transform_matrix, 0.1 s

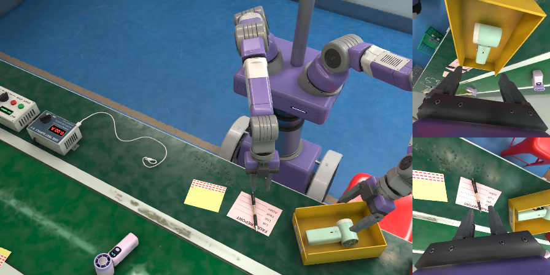R 563 129 876, 15 10 -98, -52 85 1, 32. L 538 394 897, 34 -45 -82, 80 60 1, 83. Camera 1239 383 1983, -53 -34 -77, -51 86 -4
right matrix: -0.840 -0.522 0.147 0.563 -0.513 0.853 0.096 0.129 -0.176 0.005 -0.984 0.876; gripper: 0.032
left matrix: -0.489 0.803 0.342 0.538 0.662 0.597 -0.453 0.394 -0.568 0.005 -0.823 0.897; gripper: 0.083

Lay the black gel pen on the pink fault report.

done
